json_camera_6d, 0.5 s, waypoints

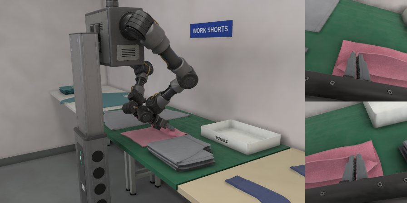R 110 155 1670, 75 41 53, 50 17 -85, 4. L 19 126 1817, 74 42 52, 50 17 -85, 5. Base. Camera 566, -3 -98 -21
{"right": {"position": [0.110, 0.155, 1.670], "rotation": [0.436, -0.896, 0.079, 0.504, 0.171, -0.847], "gripper": 0.004}, "left": {"position": [0.019, 0.126, 1.817], "rotation": [0.446, -0.892, 0.078, 0.499, 0.175, -0.849], "gripper": 0.005}, "base": [0.000, 0.000, 0.000]}

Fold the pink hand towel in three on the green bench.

{"right": {"position": [0.107, 0.161, 1.668], "rotation": [0.431, -0.899, 0.080, 0.503, 0.166, -0.848], "gripper": 0.000}, "left": {"position": [0.015, 0.132, 1.816], "rotation": [0.439, -0.895, 0.077, 0.500, 0.172, -0.849], "gripper": 0.000}, "base": [0.000, 0.000, 0.000]}
